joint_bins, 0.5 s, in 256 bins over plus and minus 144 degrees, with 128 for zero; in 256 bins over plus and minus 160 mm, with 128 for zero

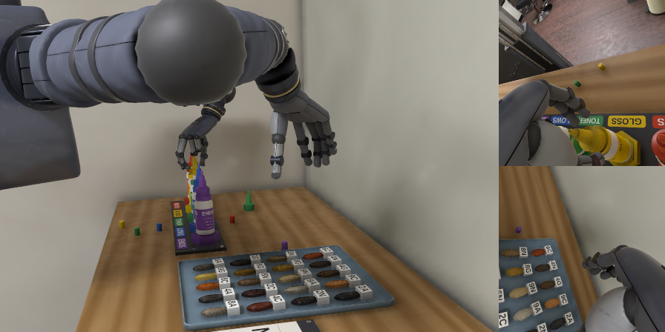R joints 92 94 -87 136 -104 60 -150, 407 -315 237, 0 0 -100, 96 30 0, 96, tips 15 -12 123, 21 106 124, 4 106 125, -13 107 122, -28 104 102. L joints 88 23 -105 37 113 -115 -160, 577 286 148, 0 0 -100, 100 7 0, 44, tips 18 -17 124, 24 -77 126, 5 -75 125, -10 -42 58, -22 -41 52. Torso joints 763. Base. Camera -173 -949 395, 60 78 -18, 79 -61 -5

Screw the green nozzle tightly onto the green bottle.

128 128 128 128 128 128 128 255 128 128 128 128 128 128 128 128 128 128 128 128 128 128 128 131 136 134 131 140 135 161 134 127 127 128 128 128 128 128 128 128 128 128 130 128 128 130 128 128 128 128
